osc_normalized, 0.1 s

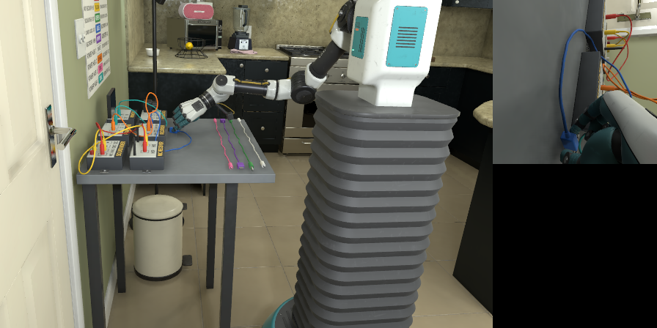R 567 -445 869, 64 -30 -70, 48 88 6, 11, tips 15 29 124, 15 65 125, 7 44 74, -10 40 66, -22 39 59. Base. Camera 589 1214 1338, -17 -92 -34, -99 16 6

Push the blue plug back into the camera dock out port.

[0.002, 0.001, -0.003, 0.000, 0.000, 0.000, 0.81, 0.000, 0.016, 0.000, 0.002, -0.013, -0.004, 0.000, 0.000, 0.000, 0.000, 0.000, 0.000, 0.000, 0.000, 0.000, 0.000, 0.000, 0.000]
